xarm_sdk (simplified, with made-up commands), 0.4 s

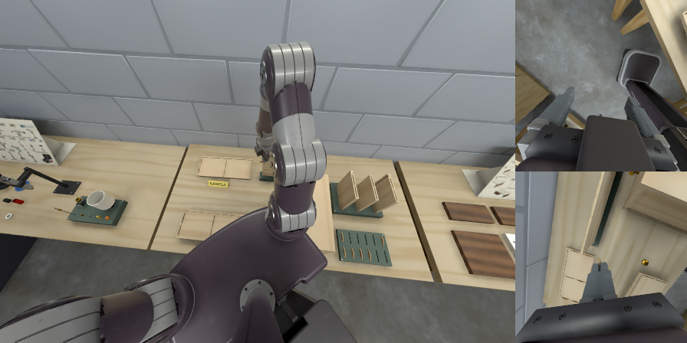R 342 -319 1076, 7 -7 -99, -98 19 -8, 2. L 104 463 1079, 0 0 -100, 1 -100 0, 94. Base. Head -34 60. Camera -5 -37 1734, 41 -28 -87, -57 -82 0
right.set_servo_cartesian([341.6, -319.0, 1075.9, -175.3, -3.4, -101.0])
right.set_gripper_position(22)
left.set_servo_cartesian([103.8, 462.8, 1079.3, -179.9, -0.1, 0.4])
left.set_gripper_position(850)
base.move(0.0, 0.0, 0.0)
head.move(-34.4, 60.1)

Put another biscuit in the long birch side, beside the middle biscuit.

right.set_servo_cartesian([446.5, -271.8, 1014.8, -172.9, -8.9, -77.8])
right.set_gripper_position(0)
left.set_servo_cartesian([104.3, 462.9, 1079.2, -180.0, -0.1, 0.4])
base.move(0.1, 0.0, 0.0)
